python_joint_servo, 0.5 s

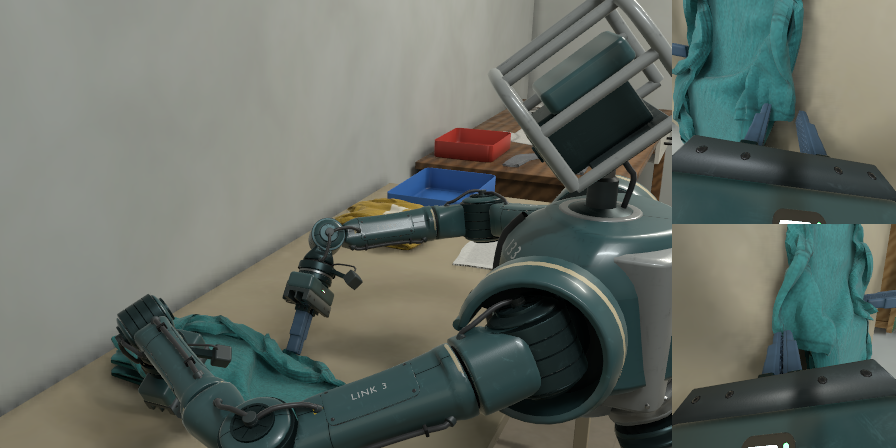R joints 75 39 -82 79 -68 64 -151, 537 -109 24, -1 62 -79, -1 79 62, 2. L joints 65 35 -59 73 92 -83 -148, 560 151 31, 0 -50 -86, -2 86 -50, 36. Torso joints 281. Base. Camera -121 1066 676, 42 -86 -30, -90 -44 0
right.servo_j([1.307, 0.686, -1.433, 1.372, -1.190, 1.123, -2.631])
right.gripper.move(0.002)
left.servo_j([1.139, 0.606, -1.031, 1.269, 1.600, -1.448, -2.582])
left.gripper.move(0.036)
torso.move(0.281)
base.move(0.000, 0.000, 0.000)

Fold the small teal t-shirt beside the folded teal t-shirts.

left.servo_j([1.127, 0.597, -1.035, 1.265, 1.591, -1.433, -2.584])
